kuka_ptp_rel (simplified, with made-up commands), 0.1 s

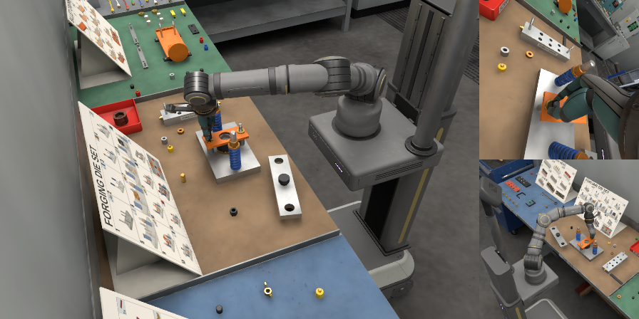R joints -42 56 -70 70 25 90 100, 524 -31 92, 9 14 -99, -48 -86 -17, 6, tips 13 26 104, 13 51 105, 6 38 53. Torso joints 521. Base. Camera 692 847 825, -20 -70 -69, -94 33 -5

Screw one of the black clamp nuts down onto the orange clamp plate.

PTP_REL {A1 -0.16, A2 -0.22, A3 0.07, A4 0.33, A5 -0.22, A6 -0.43, A7 -0.86}
GRIP(7.5)
SET_thumb({thumb_x 0.0, thumb_y -1.7, thumb_z 0.2})
SET_index({index_x -0.1, index_y 1.5, index_z 0.2})
